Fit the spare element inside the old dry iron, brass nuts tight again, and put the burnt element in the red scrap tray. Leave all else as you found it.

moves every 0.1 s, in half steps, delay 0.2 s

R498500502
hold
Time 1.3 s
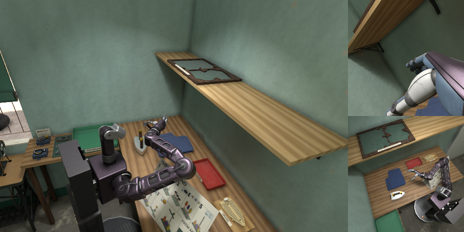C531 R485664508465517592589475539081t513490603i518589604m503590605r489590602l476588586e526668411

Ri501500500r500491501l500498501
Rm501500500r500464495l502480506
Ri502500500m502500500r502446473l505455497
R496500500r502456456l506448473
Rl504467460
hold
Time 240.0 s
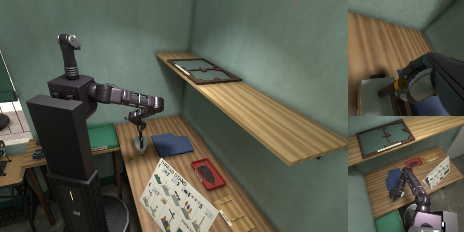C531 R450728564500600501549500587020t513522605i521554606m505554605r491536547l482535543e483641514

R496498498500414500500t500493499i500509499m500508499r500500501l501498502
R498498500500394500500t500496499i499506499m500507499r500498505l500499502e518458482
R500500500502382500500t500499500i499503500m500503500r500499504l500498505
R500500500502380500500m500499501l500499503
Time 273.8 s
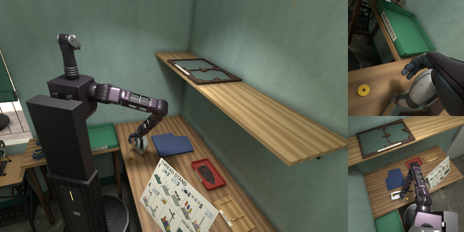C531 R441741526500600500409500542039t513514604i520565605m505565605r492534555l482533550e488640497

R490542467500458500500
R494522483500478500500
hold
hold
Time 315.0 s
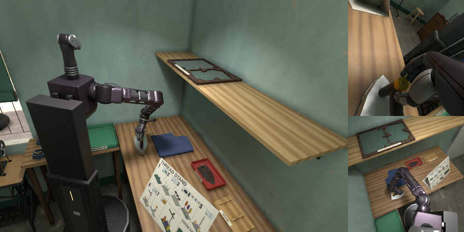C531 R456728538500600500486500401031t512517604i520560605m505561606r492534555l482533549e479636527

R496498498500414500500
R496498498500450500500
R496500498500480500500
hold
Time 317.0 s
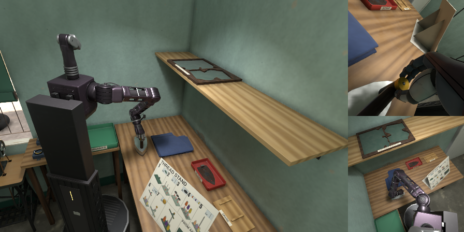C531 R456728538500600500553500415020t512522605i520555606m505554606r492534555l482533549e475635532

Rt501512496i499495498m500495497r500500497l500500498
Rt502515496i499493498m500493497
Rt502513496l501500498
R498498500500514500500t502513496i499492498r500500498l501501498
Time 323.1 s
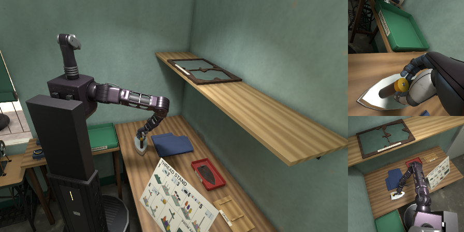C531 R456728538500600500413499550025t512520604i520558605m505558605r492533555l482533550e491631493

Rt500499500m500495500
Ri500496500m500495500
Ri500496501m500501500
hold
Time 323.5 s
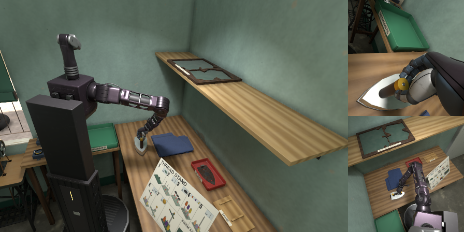C531 R456728538500600500413499550021t512520605i520554605m505554606r492533555l482533550e491631493

Rt501505499i499499499m500497499
Rt501512498i499496498m500493498r500501499l500500499
R498500500500502500500t501513497m500492498r500500497l501500498
R498498500500516500500t501513497i499494498m499492497
R498498500500534500500r500500498l501500498
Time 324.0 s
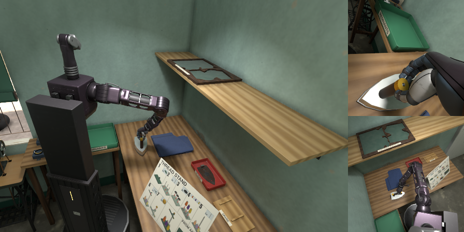C531 R456728538500600500413499550019t513522604i520553605m506553605r492534554l482533549e491631493

R498498500500546500500t501513496i499494498r500500498l500500498
R498498500500552500500r500500498l500500498
R498498500500554500500r500500498l500500498
R498498500500552500500
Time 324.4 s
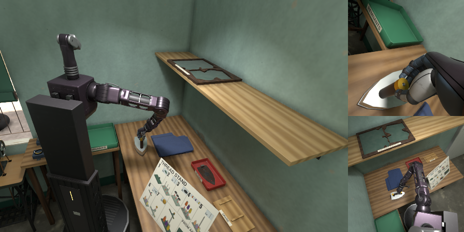C531 R456728538499600500427499569018t512523604i520553605m505553605r492534551l483533547e491630490

R498500500500552500500m500492497r500500498l500501498
R498498500500554500500e500500500
R498498500500554498500
R498498500500554500500t501514496i499493498m500491496r499501499l500501499
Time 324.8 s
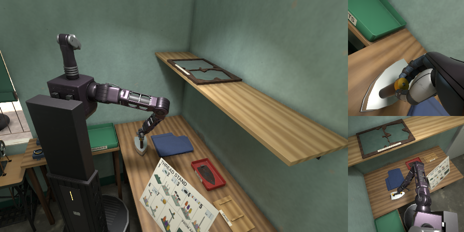C531 R456728538499600500457499590018t512523604i520553605m505553605r492533549l482533545e491630488

R498500500500552500500t501513497i499494498
R498500500500554500500l500501499
R498500500500554498500t503513497r500501499
R498500500500552498500
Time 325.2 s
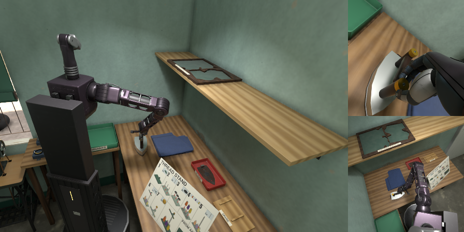C531 R456728538499600501492499600018t511523604i520553605m505553605r491534548l482534544e491632490

R500498500500546500500t505514496r500501499
R500498500500538500500t506516495i498494498m499489495r500501499
R500500498500522500500t507518495i498493498m499488495
Rt507519494
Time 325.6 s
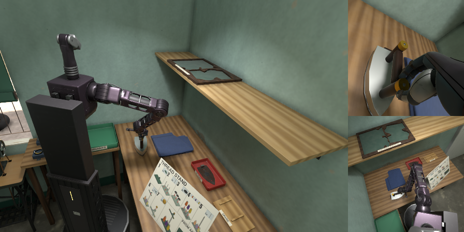C531 R456728538500600501526500597018t509522604i520552605m506554605r492535547l482535543e490636492

R496498500500502500500i498491497
hold
hold
Rt503509498i499495499m500494498
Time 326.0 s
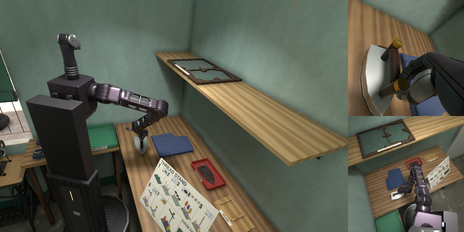C531 R456728538500600501532500595018t510523604i520553605m505553605r492536547l482535543e490636493

Rt500501500i501500500m500500501
Rt500498500i500502500m500502500
Rt501496500i500504500m500504500
Rt502491500i500511500m500511499r500500501l500500501
Rt503491500i500510500m500512499r500498505l500499503
Rt502495500i500506500m500508499r500499504
Rt501499500m500502500l500498504
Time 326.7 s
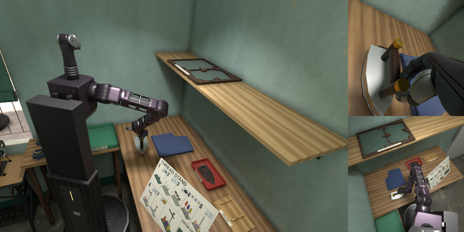C531 R456728538500600501532500595032t511516604i520561605m505561605r492536547l482535543e490636493

Rr500500502l500500503
hold
R498494500500494500500r500500502l501500501
R498484500500484500500r500500502l500500501
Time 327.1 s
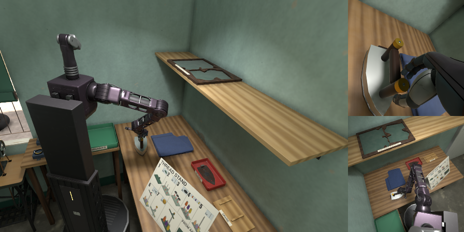C531 R456728538500600501532500595039t512514604i520564605m505565605r492534552l481533548e490636493

R498466500500474500500t501500500l500500501
R498450500500470500500r500500502l500500501
R498438500500474500500
R498432500
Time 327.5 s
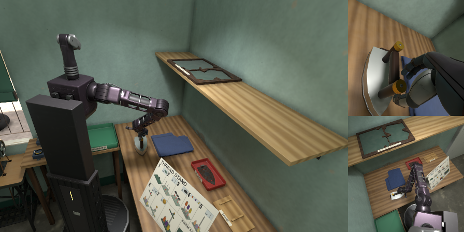C531 R456724538500600500521500598039t512514604i520564605m505565605r492534554l482534549e491631488

R498436500
R498452500
R498472500
R498488500
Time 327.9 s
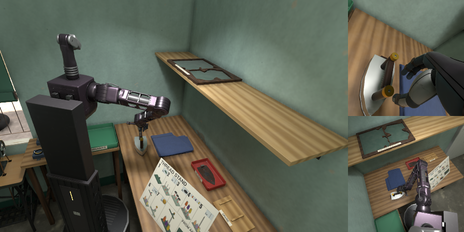C531 R456711538500600500512500599039t513514604i520564605m505565605r492534555l482533549e492624479

hold
hold
hold
hold
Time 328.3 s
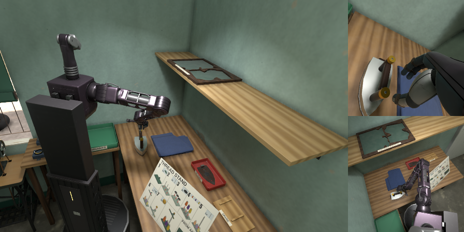C531 R456709538500600500512500599039t513514604i520564605m505565605r492534555l482533549e492623478

R498500502
R500500502
hold
hold
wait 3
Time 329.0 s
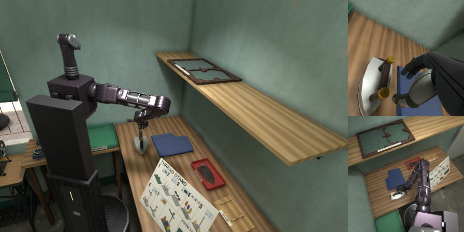C531 R456709538500600500512500599039t513514604i520564605m505565605r492534555l482533549e492623478

hold
hold
hold
hold
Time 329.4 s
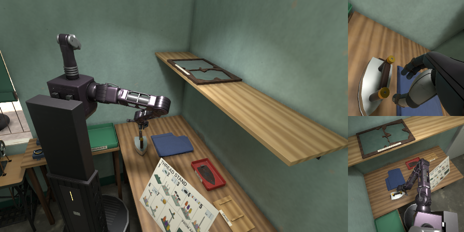C531 R456709538500600500512500599039t513514604i520564605m505565605r492534555l482533549e492623478

hold
hold
hold
hold
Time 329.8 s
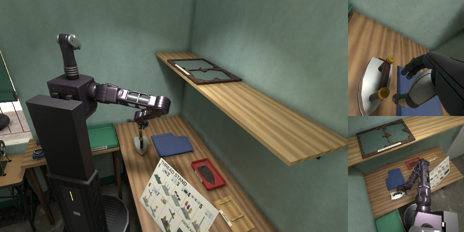C531 R456709538500600500512500599039t513514604i520564605m505565605r492534555l482533549e492623478

done
